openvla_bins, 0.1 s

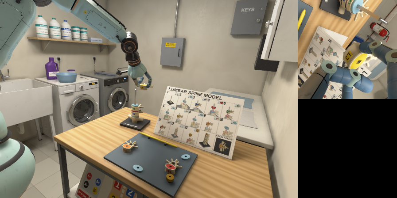R -40 -66 854, 17 69 70, 41 -70 59, 45, tips 0 28 102, 28 14 147, -28 16 147. Base. Camera 1314, 6 -95 -30

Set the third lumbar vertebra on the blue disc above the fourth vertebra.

120 121 143 128 127 127 54 128 128 128 128 128 128 128 128 128 128 128 128
